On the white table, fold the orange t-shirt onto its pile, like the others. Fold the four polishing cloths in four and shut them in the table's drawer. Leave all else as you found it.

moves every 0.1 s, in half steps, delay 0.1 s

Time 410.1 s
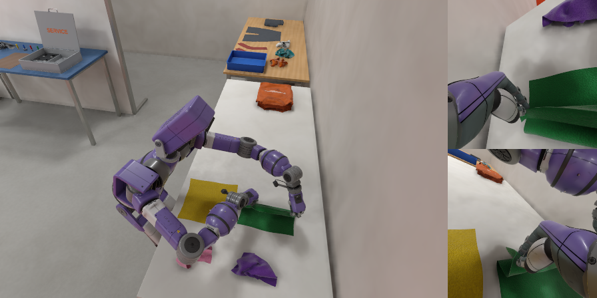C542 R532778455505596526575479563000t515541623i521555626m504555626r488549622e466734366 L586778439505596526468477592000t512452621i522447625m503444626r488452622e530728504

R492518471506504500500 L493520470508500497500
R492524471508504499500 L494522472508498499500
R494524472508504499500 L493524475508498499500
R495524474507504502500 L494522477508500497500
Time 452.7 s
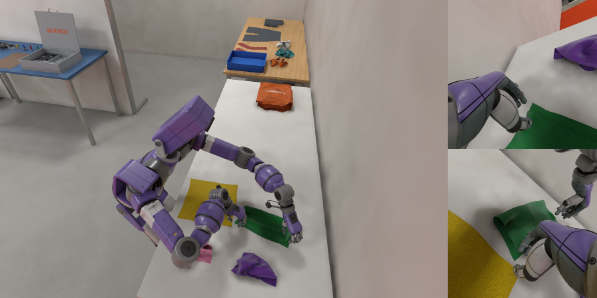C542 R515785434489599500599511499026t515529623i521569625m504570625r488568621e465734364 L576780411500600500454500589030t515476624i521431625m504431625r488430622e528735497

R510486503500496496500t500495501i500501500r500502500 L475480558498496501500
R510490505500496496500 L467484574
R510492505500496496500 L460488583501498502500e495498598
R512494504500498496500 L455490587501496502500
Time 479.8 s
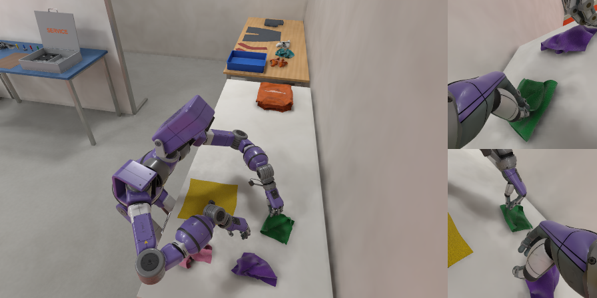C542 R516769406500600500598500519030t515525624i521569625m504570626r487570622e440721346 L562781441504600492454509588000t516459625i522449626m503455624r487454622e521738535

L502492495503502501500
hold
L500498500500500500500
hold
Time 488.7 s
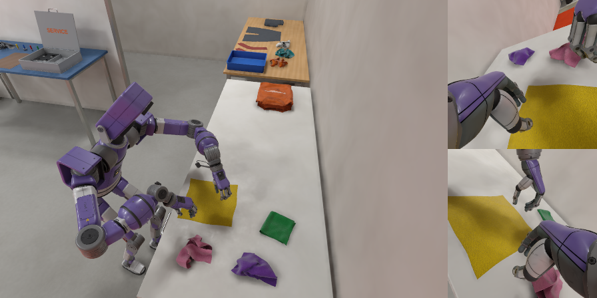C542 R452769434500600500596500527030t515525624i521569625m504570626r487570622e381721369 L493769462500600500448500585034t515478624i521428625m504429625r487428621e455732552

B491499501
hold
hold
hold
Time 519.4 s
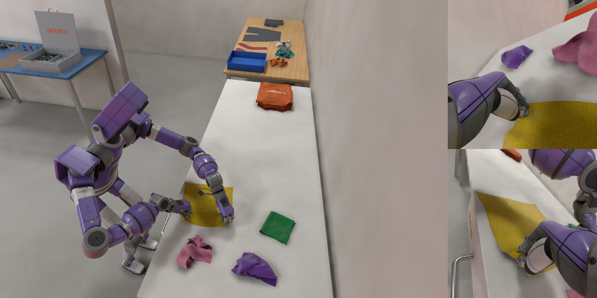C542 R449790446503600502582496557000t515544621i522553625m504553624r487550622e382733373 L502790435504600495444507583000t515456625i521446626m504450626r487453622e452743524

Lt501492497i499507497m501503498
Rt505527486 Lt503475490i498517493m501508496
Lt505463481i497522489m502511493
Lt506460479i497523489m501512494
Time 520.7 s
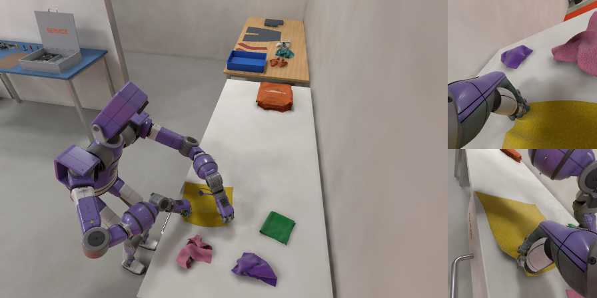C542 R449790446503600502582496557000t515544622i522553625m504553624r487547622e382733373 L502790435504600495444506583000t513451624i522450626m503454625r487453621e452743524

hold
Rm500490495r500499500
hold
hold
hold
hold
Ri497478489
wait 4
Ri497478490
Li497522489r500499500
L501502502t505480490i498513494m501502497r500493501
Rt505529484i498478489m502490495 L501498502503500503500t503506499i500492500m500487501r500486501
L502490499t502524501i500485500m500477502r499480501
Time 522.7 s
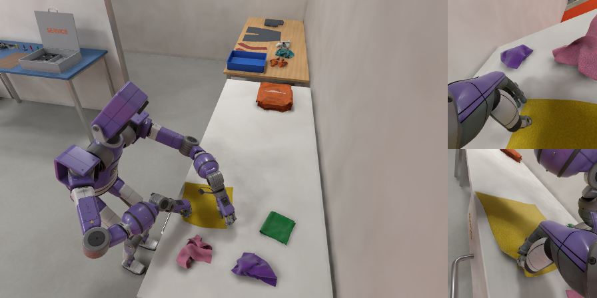C542 R449790446503600502582496557000t515544622i521553626m504552625r487547622e382733373 L502787436501600499444501583033t515477625i521429626m504429626r488428622e453740522

L493490511
L490494514
L487496517
L488496515
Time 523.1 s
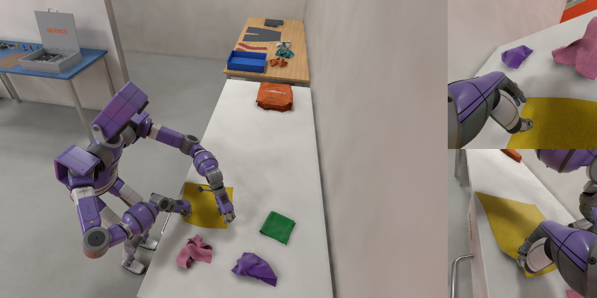C542 R449790446503600502582496557000t515544622i521553626m504552625r487547622e382733373 L500785438500600500444501583035t515479624i521428626m504428625r488427621e453740526

L493498511
hold
hold
hold
L502500499500502500500t500502500i500497499m500498500r500498500
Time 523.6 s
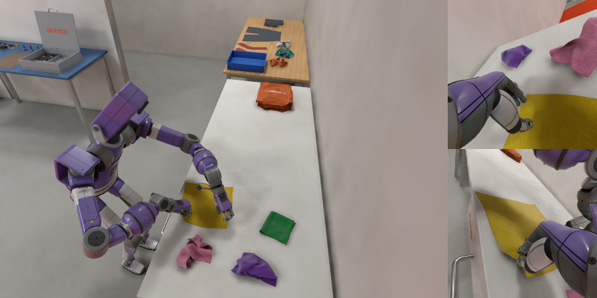C542 R449790446503600502582496557000t515544622i521553626m504552625r487547622e382733373 L499785440500600500444500583035t515479624i521428626m504428625r488427621e453740527

L502500499500506500500
L503500497498510501500i500498500
L502500495498514501500
L504500494500516500500
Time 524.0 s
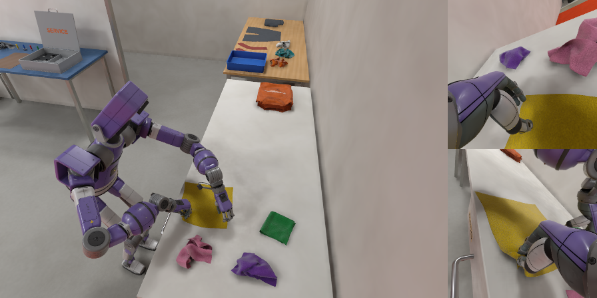C542 R449790446503600502582496557000t515544622i521553626m504552625r487547622e382733373 L499784439500600499450501586039t515480624i521426625m504426625r488425622e453740527

L504500494500518500500
L502502495500518500500
L502502495500518500500
L502502495500520500500
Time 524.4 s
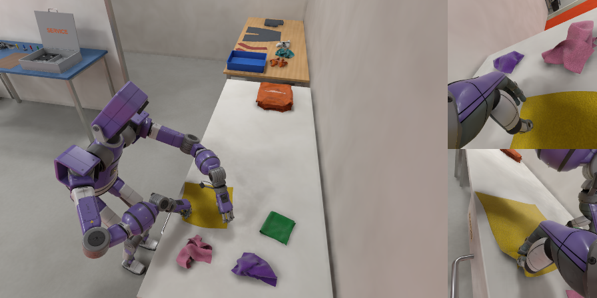C542 R449790446503600502582496557000t514544622i521553626m504552625r487547622e382733373 L500785438500600499461501592039t515480624i521426626m504426625r488425622e453739524

L502502495500520500500
L503502497500518500500
L503502497500518500500
L501502497499520498500
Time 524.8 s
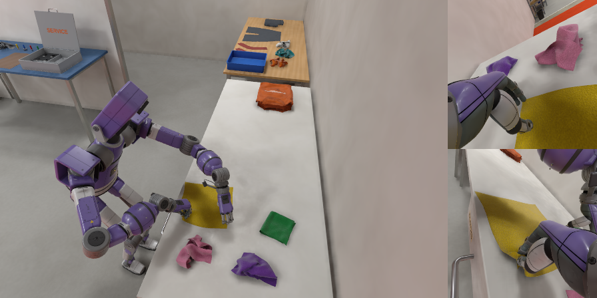C542 R449790446503600502582496557000t515544622i521553626m504552625r487547622e382733373 L500785437500600499475501597039t515480624i521426626m504426625r488425622e453738521

L501502497499520498500
L502502499500518500500
L502504499500518500500
L501506497500516500500
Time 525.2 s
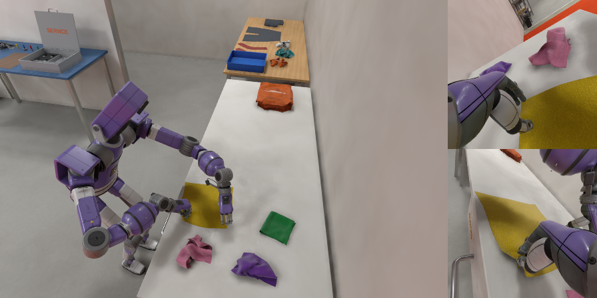C542 R449790446503600502582496557000t515544622i521553626m504552625r487547622e382733373 L501785437500600498489502599039t515480624i521426626m504426625r488425622e453738518

L499510498500510500500
L500516500500506500500
L501522502
L500514500
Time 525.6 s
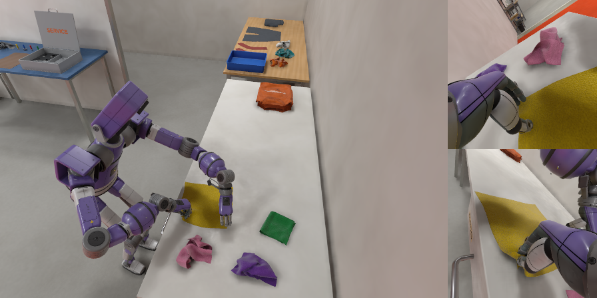C542 R449790446503600502582496557000t515544622i521553626m504552625r487547622e382733373 L501788437500600498495502600039t515480624i521426626m504426625r488425622e453738516

hold
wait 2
L502502499
L502506499
L500506500
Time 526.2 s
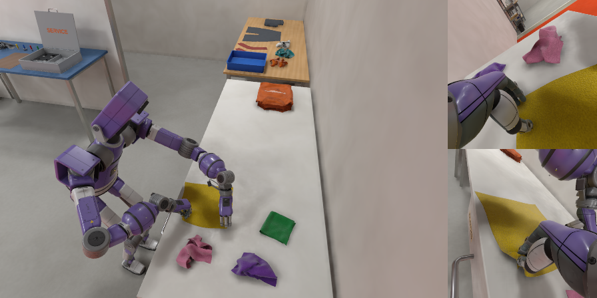C542 R449790446503600502582496557000t514544622i521553626m504552625r487547622e382733373 L501789437500600498495502600039t515480624i521426626m504426625r488425622e452739516

L500506500
L500508500
L500510500
hold
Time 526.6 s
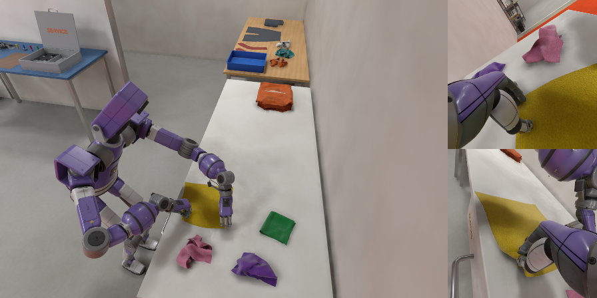C542 R449790446503600502582496557000t514544622i521553626m504552625r487547622e382733373 L501790437500600498495502600040t515481624i521426626m504426625r488425622e452739516

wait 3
Lt500495500i500505500m500504500r500505500
hold
L500508500501500502500i500505500m500504500r500505500
Lt501499500i500502500m500499500r500504500
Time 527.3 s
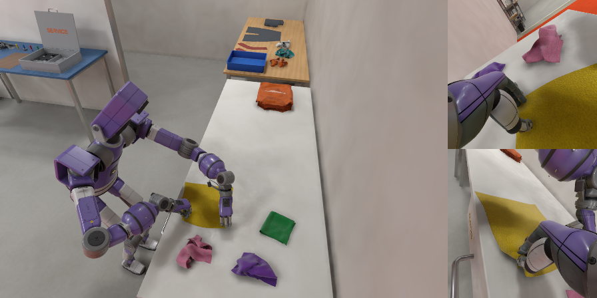C542 R449790446503600502582496557000t514544622i521553626m504552625r487547622e382733373 L501790437500600499495501600033t514478624i521430626m504430625r488430622e452739515

Lt501495499i500504499m500501500r500505500
Lt501490498i500506498m500502499
Lr500503500
Lt501492499m500502500
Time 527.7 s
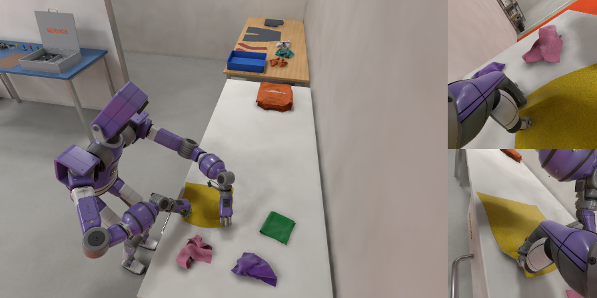C542 R449790446503600502582496557000t514544622i521553626m504552625r487547622e382733373 L501790437500600499495501600023t515471623i521435624m504431624r488435622e452739515

Li500502500m500502500r500502500
Lt500497500
L501506502i500502500m500502500r500502500
Lt500498499i500503500m500502500r500502500
L501508502t500497499m500502500r500502500
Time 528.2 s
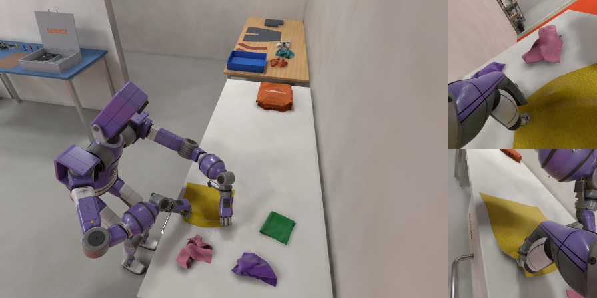C542 R449790446503600502582496557000t514544622i521553626m504552625r487547622e382733373 L501790437500600498495502600016t516467623i521437624m504433624r488437622e452739515

Lm500502500r500502500
L501510502500500500500i500502500
Lt500499500m500501500r500501500
Lt500499500m500501500r500501500
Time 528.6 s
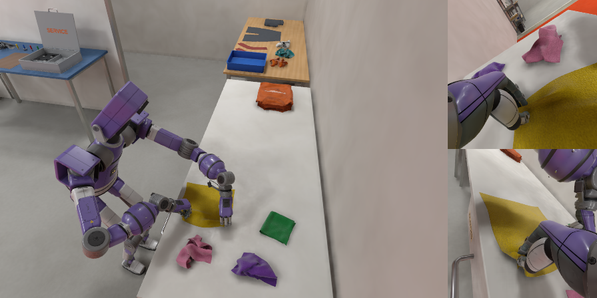C542 R449790446503600502582496557000t514544622i521553626m504552625r487547622e382733373 L501790437500600497495503600011t516464622i521440624m504436624r488439621e452739515

Lt500498500i500501500r500501500
Li500502500m500502500r500501500
Lr500501500
Lt500499500r500501500
Lt500499500r500502500
L501510504500500500500t501490497i499506499m500503500
L501510504498500501500t502479491i499512496m500507498
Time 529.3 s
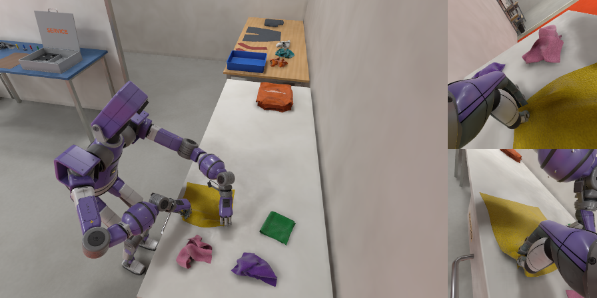C542 R449790446503600502582496557000t514544622i521553626m504552625r487547622e382733373 L501790437500600497495503600006t516461622i521443624m504438624r488442621e452739515

L500510504496500500500t503475488i499515494m500509497r500501500
L500512504t503477488i499516493m501508497r500502500
L501512504498500501500t503477488i499517493
Lt503477488i499518493m501506498r500502500
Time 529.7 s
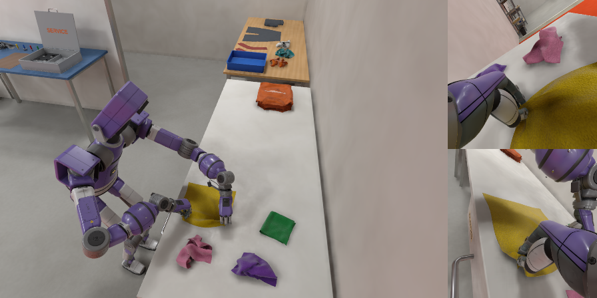C542 R449790446503600502582496557000t514544622i521553626m504552625r487547622e382733373 L501790437500600494495506600000t516457621i520443624m504443623r488444622e452741517

Lm500507498r500502500
L501510502t503476488
Li500519492m500508497r500502500
Lt504475487i500520492
Lt504474487r500502500
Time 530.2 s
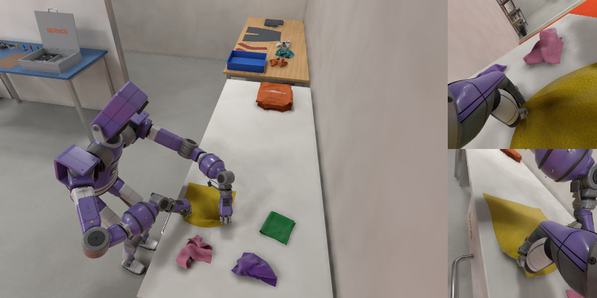C542 R449790446503600502582496557000t514544622i521553626m504552625r487547622e382733373 L501790437500600493495507600000t516457621i521443625m504444624r488446622e452741517

hold
Lm500508497
Lt503473486i498521491r500501500
Lm501509497r500501500
hold
Lt503474486m501508497r500502500
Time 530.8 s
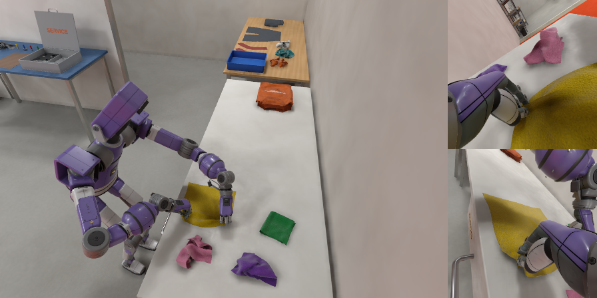C542 R449790446503600502582496557000t514544622i521553626m504552625r487547622e382733373 L501790437500600493495507600000t516454621i527446625m504446624r488448622e452741517

hold
hold
Lm500509496
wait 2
Li492518492r500501500
hold
R499504498 L499510503
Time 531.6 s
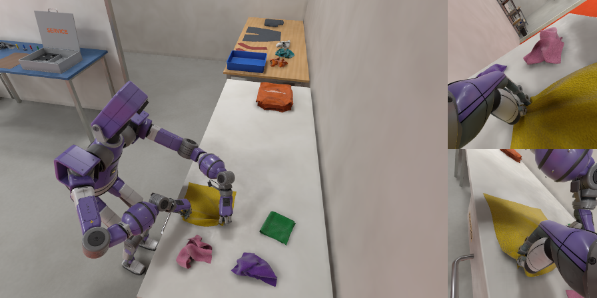C542 R449790446503600502582496557000t514544622i521553626m504552625r487547622e382733373 L501790437500600493495507600000t515452620i526447625m503446624r488450622e452741517

R500498500 L501504502t505476487i493519491m502509496
R500490500 L503496503
R501478502 L503484503
R500470506 L501472504i495521490m501510495r500501500
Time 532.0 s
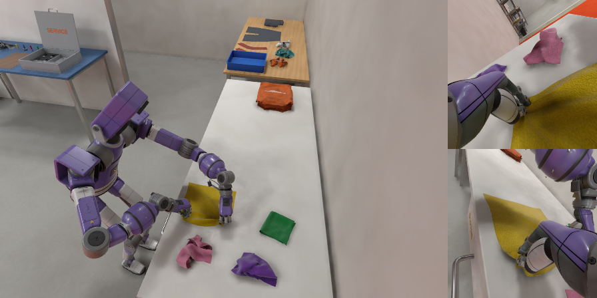C542 R449788446502600502582497557000t514544622i521553626m504552625r487547622e382732373 L501789437500600494495506600000t514452621i525446625m504445625r488451622e452740517

R500464511 L502462506t505476486i495521490m500511495
R499462513 L503462509
R501462515498500501500 L505462513498500501500
R501464519494500502500 L506462515496500500500i498523490
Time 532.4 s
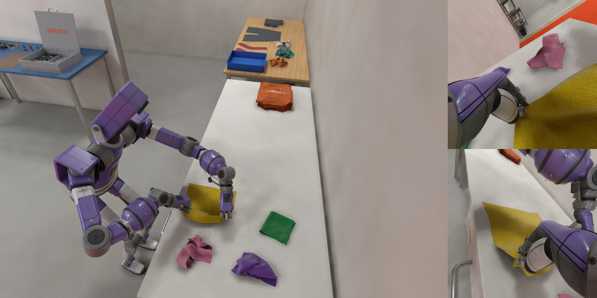C542 R449781448503600502582497557000t514544622i521553626m504552625r487547622e384728373 L501782439500600494495506600000t512452620i521445626m503445625r488452622e454737520

R501464525492500501500 L508464521494500500500
R501466532492500501500 L508466527492500503500t507475486i498523489
R502470533492500503500 L509470531491500503500i498523489m502511495r500501500
R502476535492500503500 L510476533490500502500
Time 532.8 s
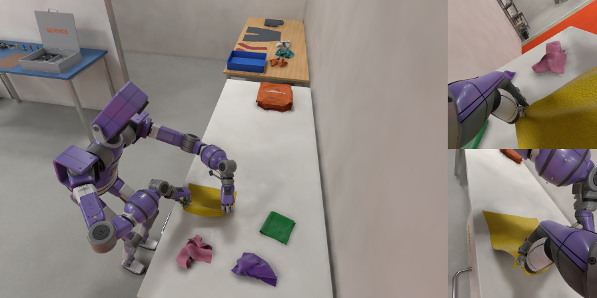C542 R450773454502600496582501557000t514544622i521553626m504552625r487547622e392725377 L503774443499599489495511599000t512452621i521446626m503446625r488452622e455736526

R504484539491500503500 L511486534490500502500
R504492541490500502500 L511492536490500502500
R503496542490500502500 L510496539490500502500
R502498546490500502500 L511496543490498502500
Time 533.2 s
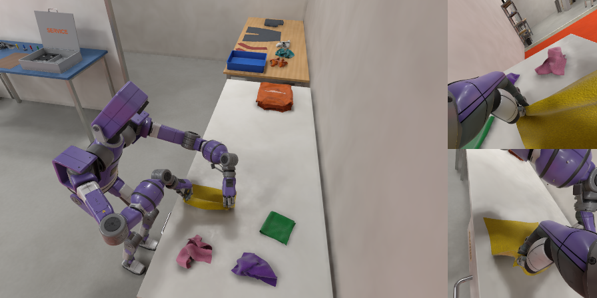C542 R451770461500599489582506556000t514544622i521553626m504552625r487547622e402723385 L504771450498598482495518598000t512452621i522446626m503446625r488452622e454738533

R503498548489500504500 L513498542490498502500m502511494
R504500545489500504500 L513500540488500502500e495504532
R503504544491500503500 L513502540488500502500
R503510542490500502500i498477489 L513508540490500502500
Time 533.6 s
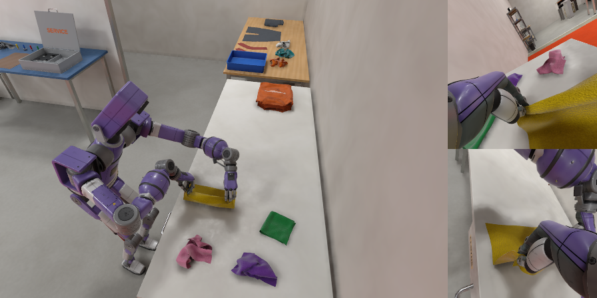C542 R452769471499598481582512555000t514545622i521554626m504553625r487547622e411721395 L506770459496597474494526597000t512453621i522446626m503446625r488453622e453740541

R503516542491500503500 L511514536490500502500
R503520542491498503500 L511520536490500502500
R502524535492498503500 L512522534492500501500
R500524530494500502500 L510522528494498500500
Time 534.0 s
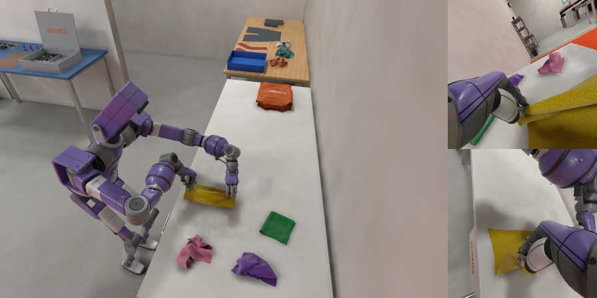C542 R454772479498597474582517555000t514545622i521554626m504553625r487547622e417721405 L508773466495594468494532595000t512453621i522446626m503446625r488453622e451743545

R500520523496500501500 L508518521494498500500
R497516516496500501500 L507512514
hold
L504502500
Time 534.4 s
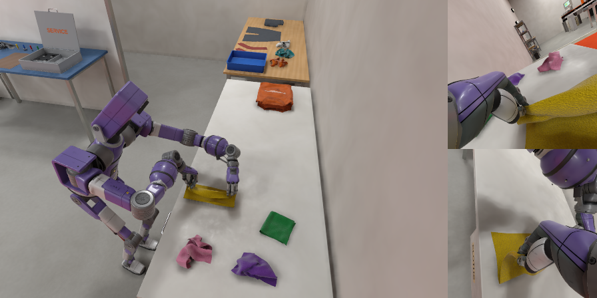C542 R454775483497596471582519554000t514545622i521554626m504553625r487547622e419722409 L508776470494593464493535593000t512453621i522446626m503446625r488453622e450744546

hold
hold
hold
R496506506 L505502502498500501500
R495508510 L506504504
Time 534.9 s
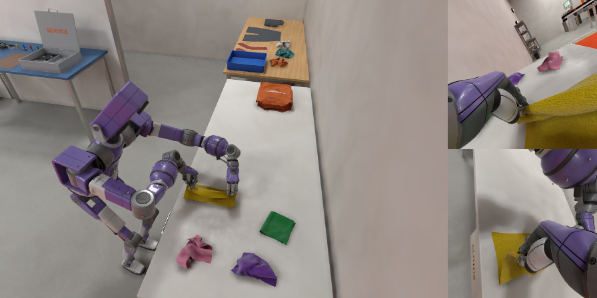C542 R454776483497596471582519554000t514545622i521554626m504553625r487547622e419722410 L509777470494593464493535593000t512453621i522446626m503446625r488453622e450745546

R497512516 L508508505497500499500
R496514518499500503500 L509510507
R495518521 L510512509496498500500
R494522524499498503500 L510514511496498500500
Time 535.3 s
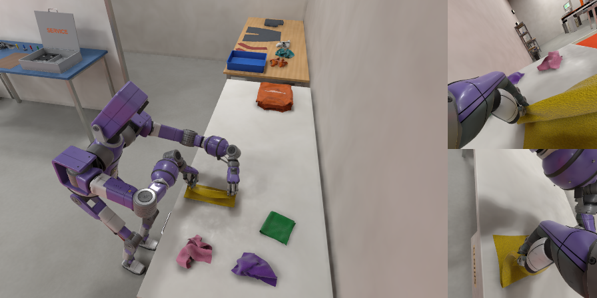C542 R455778486497595470582519554000t514545622i521554626m504553625r487547622e420724413 L509779472494593463493537593000t512453621i522446626m503446625r488453622e449745546

R494524524499498503500 L510518511496498500500
R494524524499498503500 L512518510496500500500
R494526524499500503500 L512518508
R491528522 L512518508
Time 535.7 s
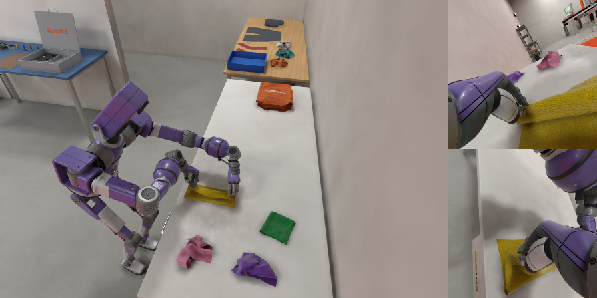C542 R456782490497595468582520554000t514545622i521555626m504553625r487547622e422726418 L510783474493592460494539592000t513453621i522446626m503446626r488453622e449747545

R491526521 L511520507
R490522519 L512518504
R490518514 L511514502
R489516510i498475488 L511508500
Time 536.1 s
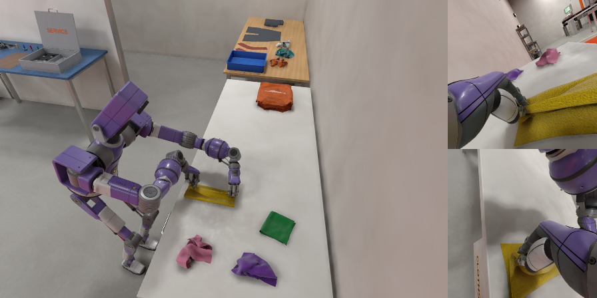C542 R456786493497595468582520553000t514546622i521555627m504554625r487547622e422728421 L511787476492592461494539592000t513453621i522446626m503446626r488453622e449747544

hold
hold
hold
R487498505503498503500 L508490497
R487490500506498504500 L506482493503498497500
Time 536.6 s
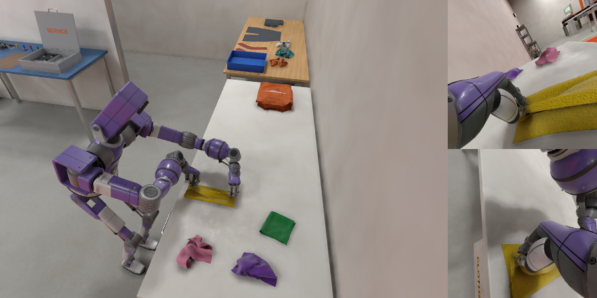C542 R456787493497595468582520553000t514546622i521555627m504554625r487547622e422728421 L511787476492592461494539592000t513453621i522446626m503446626r488453622e448747544

R488480496510498503500 L505474490507496495500
R490472489511498502500 L503466486509496495500
R488468485513498501500 L502462482509498495500
R488468479515498501500 L502460476511498494500
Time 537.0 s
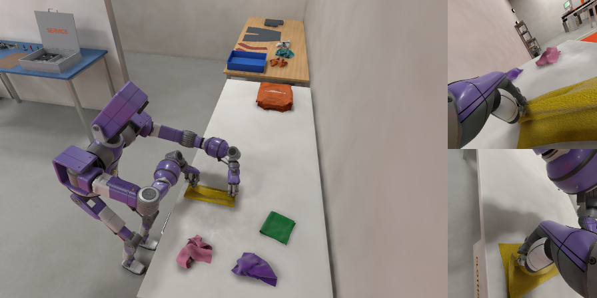C542 R456781491498596474582517555000t514545622i521555626m504554625r487547622e420726415 L510782474495594466493534594000t513453621i522446626m503446626r488453622e449746546

R488470474513498501500 L500462472511498494500
R486470469511500502500 L499466468509498497500e514474493
R486470467511500500500 L500470464509500497500
R486474462511500500500 L498470460509500497500
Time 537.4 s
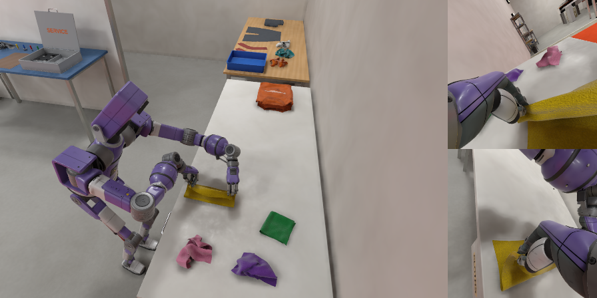C542 R455774485499598482582511556000t514545622i522555626m504554625r487547622e416724404 L509775469497596473494527596000t513453621i522446626m503446626r488453622e451741545

R485478459511498500500 L497472456509500497500
R484480457511498500500 L496478455509498497500
R486488456511500500500 L497486456509498497500
R486494456511500502500 L497492458508500497500
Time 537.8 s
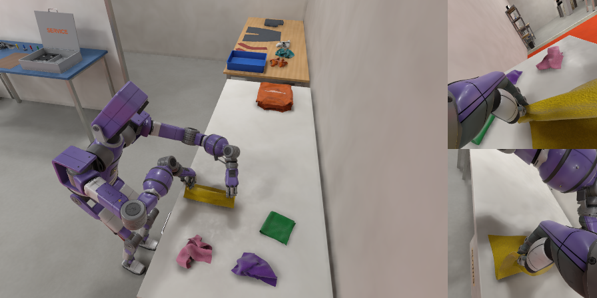C542 R453769476501599489582506557000t514545622i522555626m504554625r487547622e409723393 L507770460499598480494520598000t513453621i522446626m503446626r488453622e454738539

R485502459509498501500 L498498460508500497500
R485506459509500501500 L496502459
R487510458507500502500 L496504459506498498500
R487512458507500502500 L497508458508498497500
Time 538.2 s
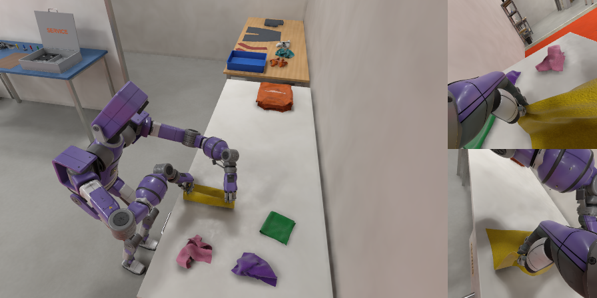C542 R451769467501600495582502557000t514545622i522555626m504554625r487547622e401724384 L505770453499599485494515599000t513453621i522446626m503446626r488453622e455736533

R486516456506498500500 L497512458508500497500
R486520456506498500500 L496514459505500496500
R487524460507500502500 L497516463505500496500
R488522468507500502500 L499516468504500499500
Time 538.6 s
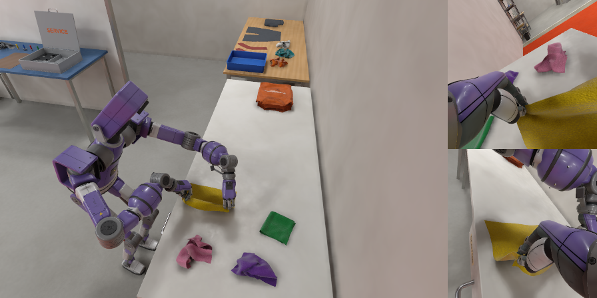C542 R449772458502600500582498558000t514545622i522555626m504553625r487547622e391726377 L504773444501599490494510599000t513452621i522446626m503446626r488453622e455736525

R490520474 L499516475504500499500
R491516482503500501500 L500512483
R492512490503500501500 L504506492
hold
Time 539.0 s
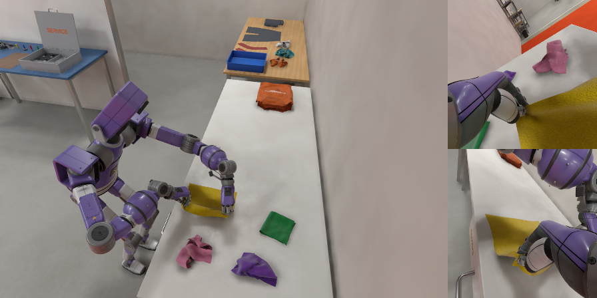C542 R448775453502600502582497558000t514545622i522555626m504553625r487547622e387727374 L503775440501600492495508600000t513452621i522446626m503446626r488453622e454736521

hold
L504500499
hold
R496502501
R498502505 L505502502
R500504511 L505502509
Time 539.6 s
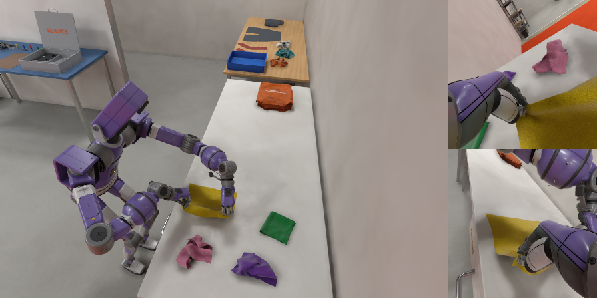C542 R449776453502600503582497558000t514545622i522555626m504553625r487547622e387727374 L503776440501600492495508600000t513452621i522446626m503446626r488453622e454736522

R502504518 L506504515
R506504523500502500500 L506504521502500499500
R508502529 L506506528503500501500
R507502531 L507504530
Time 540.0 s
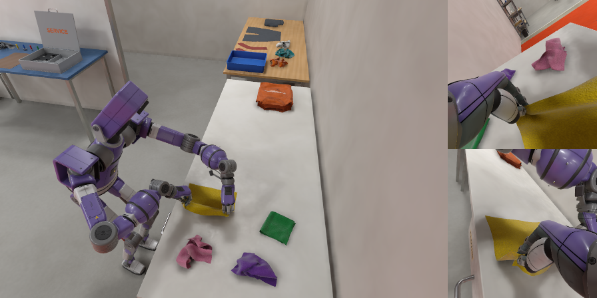C542 R450776457503600502582497557000t514545622i522554626m504553625r487547622e391728377 L503776444501600493495507600000t513452621i522445626m503446626r488453622e454737525

R506502534498500501500 L507502531498500501500
R507500536496500501500 L508500533494500502500
R505498537494500502500 L508500533494500502500e501502532
R505498537494500500500 L510502533494500500500
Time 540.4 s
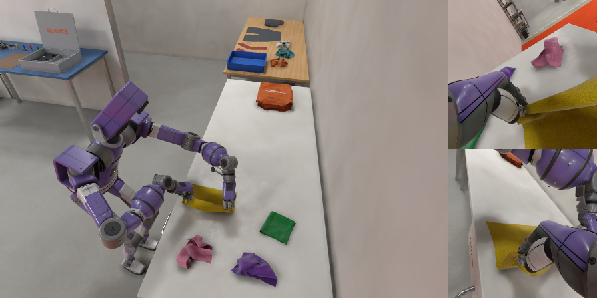C542 R452776464502600500582499557000t514545622i522554626m504553625r487547622e398729383 L505776451500600490495510599000t513452621i522445626m503446626r488453622e454738531

R507502536494500500500 L509502531494500500500
R507504536494500502500 L507504530494500502500
R504510535494500502500 L509508531494500502500
R504514535494500502500 L508512529494500500500
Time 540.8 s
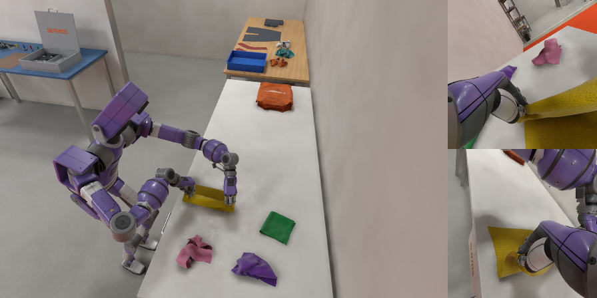C542 R453776472501600495582502557000t514545622i522554626m504553625r487547622e405730390 L506777457499599486494514599000t513452621i522446626m503446626r488453622e454739536

R503518531494500502500 L508516527494500500500
R501520527 L506516521
R503524525 L507520519
R501528521500500500500 L506524517
